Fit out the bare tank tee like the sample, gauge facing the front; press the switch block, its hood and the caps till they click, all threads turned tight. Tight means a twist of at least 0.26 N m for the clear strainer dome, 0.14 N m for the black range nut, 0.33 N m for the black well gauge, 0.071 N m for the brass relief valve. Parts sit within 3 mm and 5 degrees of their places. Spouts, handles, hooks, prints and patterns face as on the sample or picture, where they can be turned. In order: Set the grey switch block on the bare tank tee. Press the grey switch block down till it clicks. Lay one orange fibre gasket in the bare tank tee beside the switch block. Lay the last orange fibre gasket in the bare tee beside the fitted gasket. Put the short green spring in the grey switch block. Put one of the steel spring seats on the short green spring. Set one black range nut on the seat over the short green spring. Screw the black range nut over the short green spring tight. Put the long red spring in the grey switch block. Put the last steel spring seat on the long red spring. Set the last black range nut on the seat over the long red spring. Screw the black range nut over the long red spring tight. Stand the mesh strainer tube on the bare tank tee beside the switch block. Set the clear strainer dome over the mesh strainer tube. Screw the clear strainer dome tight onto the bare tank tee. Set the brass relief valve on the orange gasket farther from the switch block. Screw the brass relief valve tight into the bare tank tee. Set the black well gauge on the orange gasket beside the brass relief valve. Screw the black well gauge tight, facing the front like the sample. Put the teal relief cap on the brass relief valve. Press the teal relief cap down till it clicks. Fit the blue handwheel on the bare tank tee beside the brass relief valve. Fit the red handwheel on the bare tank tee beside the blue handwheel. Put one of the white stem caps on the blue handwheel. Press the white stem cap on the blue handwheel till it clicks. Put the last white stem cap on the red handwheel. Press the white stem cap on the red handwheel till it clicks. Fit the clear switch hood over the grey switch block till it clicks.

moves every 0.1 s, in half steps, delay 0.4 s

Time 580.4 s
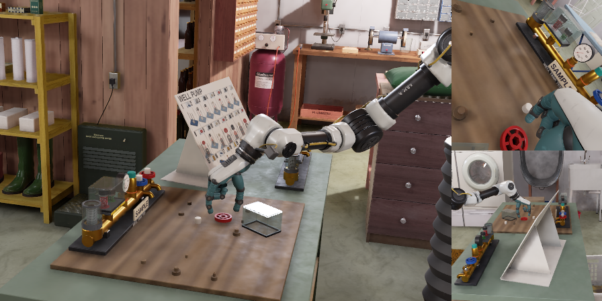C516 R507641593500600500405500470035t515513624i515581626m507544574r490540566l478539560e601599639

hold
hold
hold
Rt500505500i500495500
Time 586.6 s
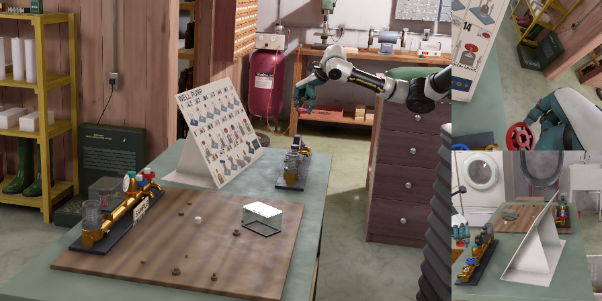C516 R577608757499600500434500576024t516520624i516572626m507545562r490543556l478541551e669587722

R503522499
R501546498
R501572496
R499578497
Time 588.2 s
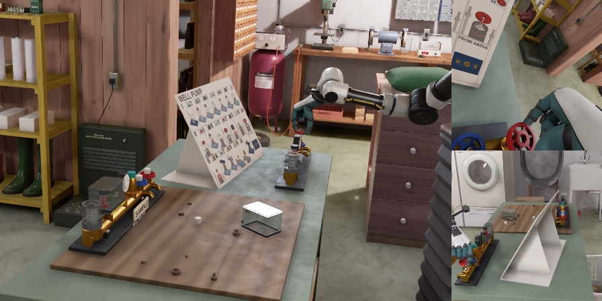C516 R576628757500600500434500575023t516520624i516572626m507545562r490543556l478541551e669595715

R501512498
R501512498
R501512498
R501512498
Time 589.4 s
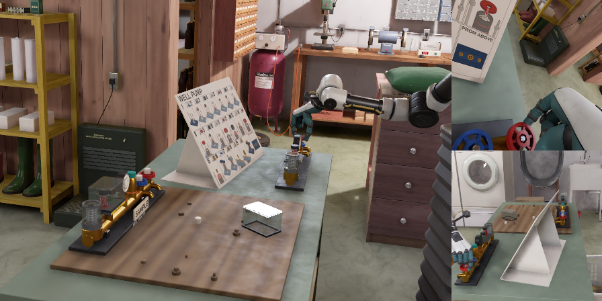C516 R576634757500600500434500575023t515520624i516572626m507545562r490543556l478541551e669597712

Rt502513498i501486497
Rt500504499i500495499
Rt500499500i500501500
R501500498t500497500i501503500
R501488498t500496500i501505500
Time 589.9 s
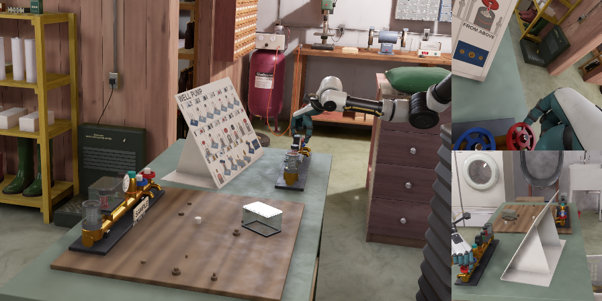C516 R576635757500600500434500575023t515520624i516572626m507545562r490543556l478541551e669597712

R501472498t500494500i500507500m500499505r500498504l500499502
R501452498t499496500i499505500m500498507r500499503l501498506
R501436498t500498500i499502500m500499508r500498507l500499504
R501422498m500500506r500500504
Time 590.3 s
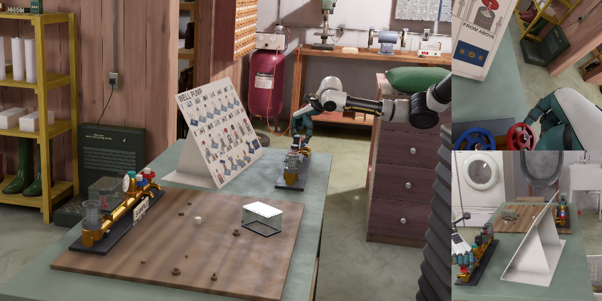C516 R576635757500600500434500575027t515518624i516574626m507545562r490543556l478541551e669597712

R501416498t500501500m500500505r500500504l500500502
R501426498r500500502
R501444498r500500502
R501470498r500500502l501500502
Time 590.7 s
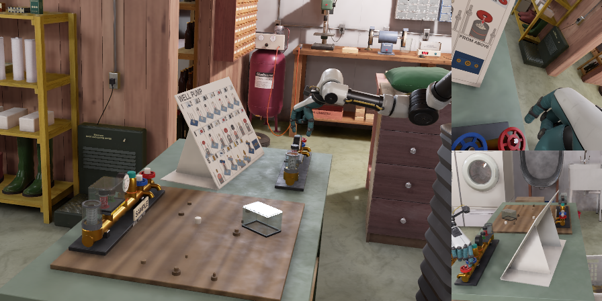C516 R576626757500600500434500576034t515513624i515580626m507543569r490541560l478540556e669594715

R501488498499500502500
Rr500499501
Rr500499501l500499501
hold
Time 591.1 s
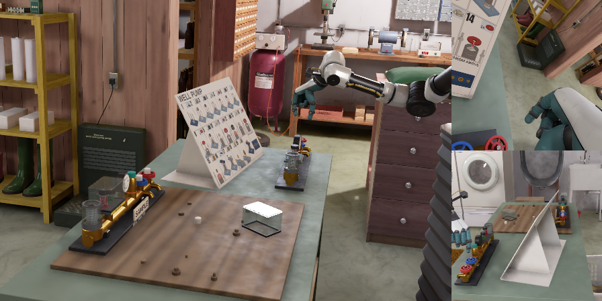C516 R576613757500600500434500575033t515514624i515580626m507543574r490541564l478540557e668589720

B500501502
Rl501500500 B498502510
B496505521
B494508532
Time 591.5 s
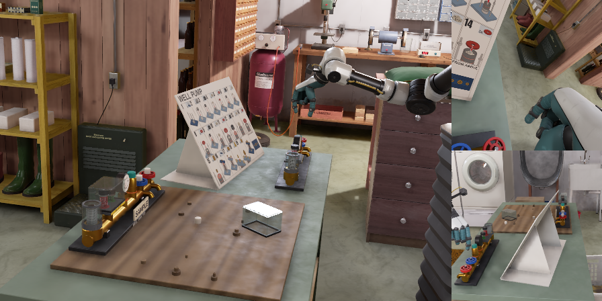C516 R576610757499600500434500575033t515514624i515580626m507543574r490540566l478539559e669588721

B492510542
B490512551
R501500498 B488514560
B487516566
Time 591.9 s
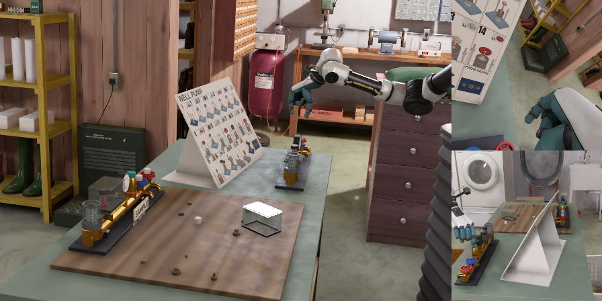C516 R571611750499600499431500573033t515514624i515580626m507543574r490540566l479539560e666588719

B486516571
B486517575
B485518578
B484518579
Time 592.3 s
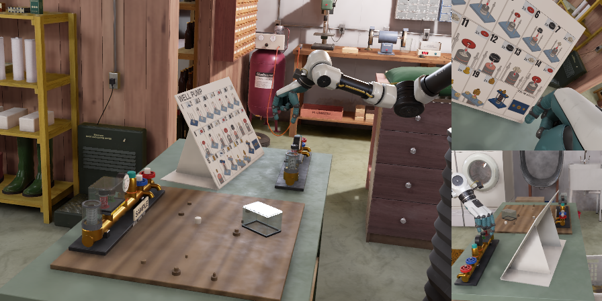C516 R557610727500600500422500562033t515514624i515580626m507543574r490540566l479539560e655588709

B485517575
B486517574
B486516569
B487515563
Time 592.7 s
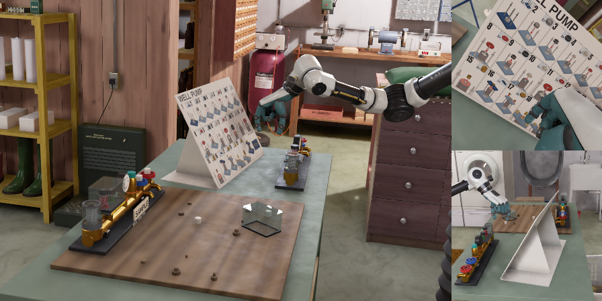C516 R541611686500600499410500543033t515514624i515580626m507543574r490540566l479539560e640588690

B489513556
B491511549
B493509539
B495507529
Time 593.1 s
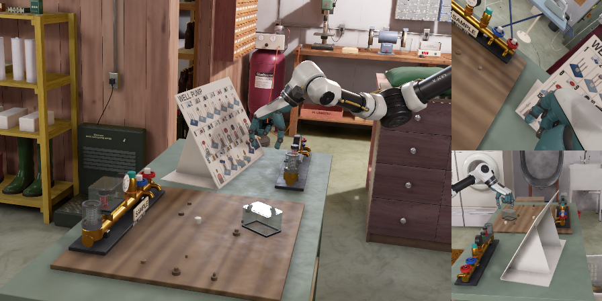C516 R535610639500600500402500519033t515514624i515580626m507543574r490540566l479539560e631588669

B497505518
B499502507
hold
hold
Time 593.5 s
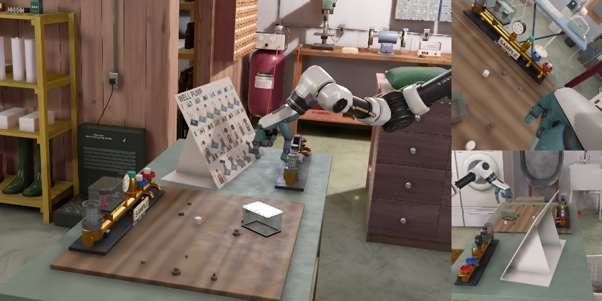C516 R537610612500600499400500505033t515514624i515580626m507543574r490540566l479539560e627588655

hold
hold
hold
R502522488t500512500i500488500
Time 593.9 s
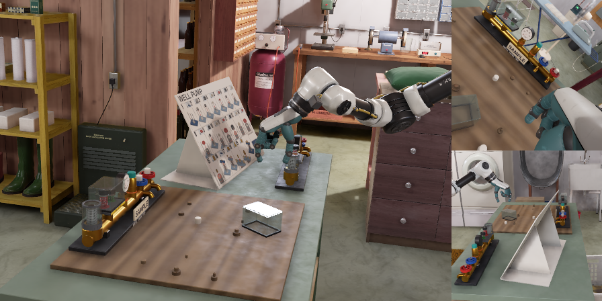C516 R537610608500600499400500503033t515514624i515580626m507543574r490540566l479539560e627588651

R501546481
R500574478t500504500i500495500
R499588485502500501500t500505499i500494499r500500499l500500499
R501598492t500503500i500497500r501500500l500501500
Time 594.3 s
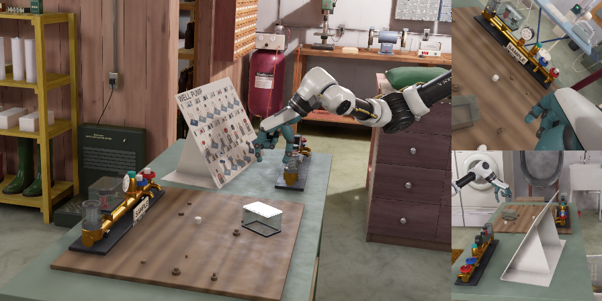C516 R537610608500600499400500503032t515514624i515580626m507543574r490540566l479539560e627588651

R503594499t500504499i500493499r500500499l500500499
R504578501t501510498i502488497m500500497r500500497l500500498
R503558499t500500501i500501500m499500500r499500500l500499500
R503532499r500500501l500500501
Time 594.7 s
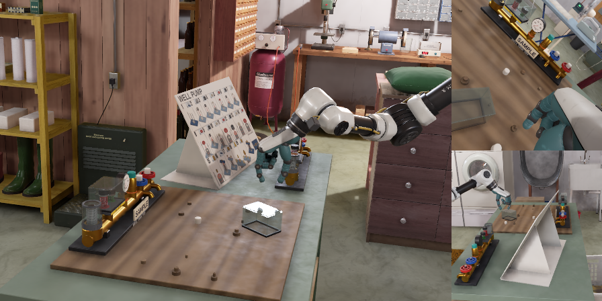C516 R537623605500600500400500503019t515523624i515570626m507543574r490540566l479539560e630595645

Rt499496501
R502502501
hold
hold
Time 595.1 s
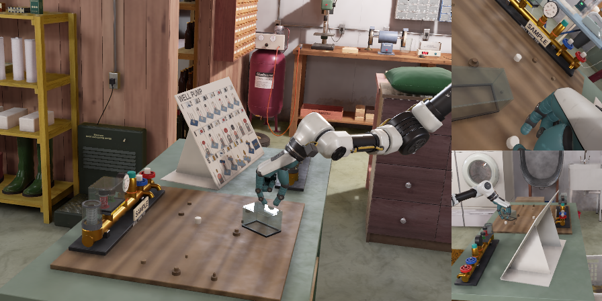C516 R537640605500600500400500503009t515529624i516563624m506543573r490540565l478539558e634600641

hold
R501500498
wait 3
R502510501
R500522500500502500500
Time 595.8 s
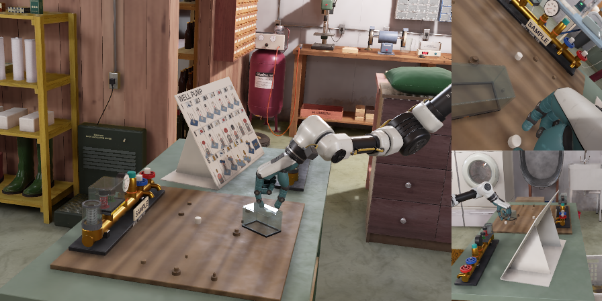C516 R537640605500600500400500503013t515527624i515567625m506543574r490540566l478539559e634600640

R500528500
R501524498
R502514501
hold
hold
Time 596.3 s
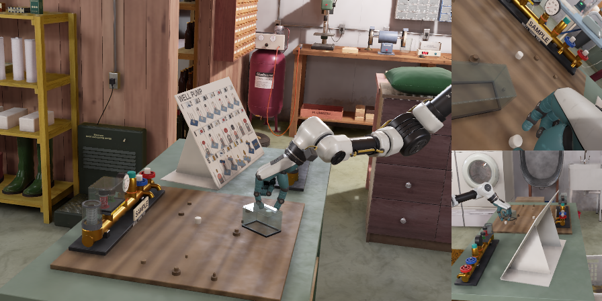C516 R537642605500600500400500504013t515527624i515567625m506543574r490540566l478539559e635600639

hold
Rt500505500i500495500
hold
Rt500505500i500495500
